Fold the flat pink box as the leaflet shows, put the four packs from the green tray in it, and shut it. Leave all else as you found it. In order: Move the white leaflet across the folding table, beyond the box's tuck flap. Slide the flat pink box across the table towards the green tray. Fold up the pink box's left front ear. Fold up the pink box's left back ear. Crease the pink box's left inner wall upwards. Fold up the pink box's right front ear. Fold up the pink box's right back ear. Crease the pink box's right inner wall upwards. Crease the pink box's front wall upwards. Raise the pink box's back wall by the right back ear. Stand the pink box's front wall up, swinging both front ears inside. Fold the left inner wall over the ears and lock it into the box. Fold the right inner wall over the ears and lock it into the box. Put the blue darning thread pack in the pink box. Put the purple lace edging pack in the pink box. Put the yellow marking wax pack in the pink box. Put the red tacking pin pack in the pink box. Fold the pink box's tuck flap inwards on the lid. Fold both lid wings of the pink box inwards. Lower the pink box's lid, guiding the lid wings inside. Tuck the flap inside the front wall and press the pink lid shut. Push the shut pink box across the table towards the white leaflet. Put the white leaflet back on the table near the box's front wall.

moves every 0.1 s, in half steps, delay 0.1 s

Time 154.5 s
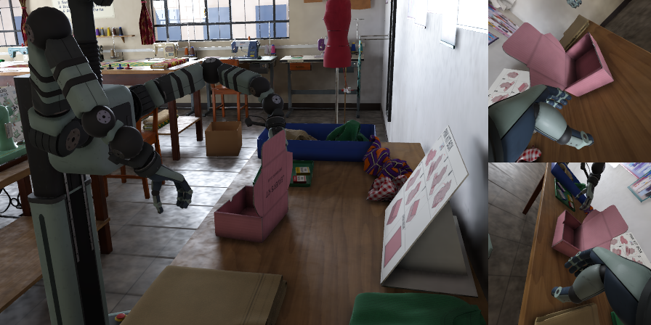C517 R450608520500600500578500563040t513513605i518565605m503565605r489566602e396504517 L520616619502600499489501599071t513502604i518418605m503419605r490418602e469549687

hold
B500501499
B501509496
B504524489
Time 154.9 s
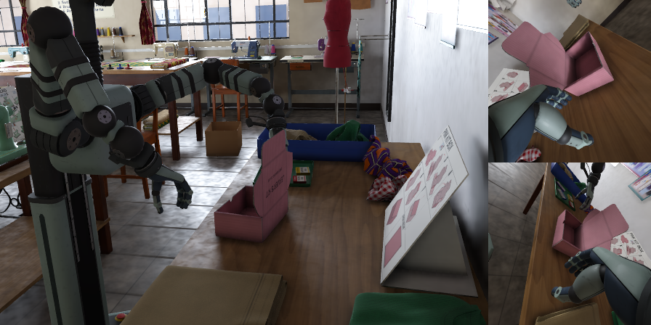C517 R451608520500600500578500563040t513513605i518565605m503565605r489566602e395504517 L520616619502600499489501599070t513502604i518420605m503419605r490419602e469549687

L501500504500500500500 B506540482
B508549477
B508551477
B507545480
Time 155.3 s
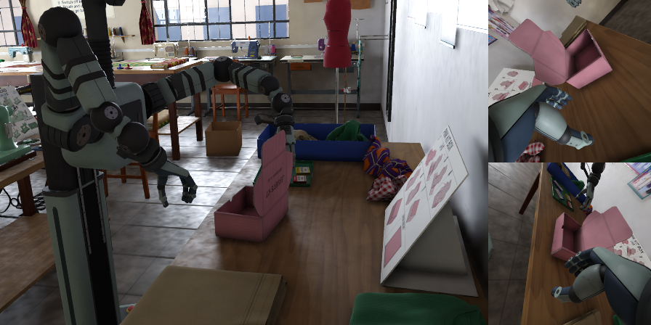C517 R453608532500600500581501558040t513513605i518565605m503565605r489566602e398504529 L528616626502600499494501600070t513502604i518420605m503419605r490419602e478549695

B505533485
B502515493
hold
hold
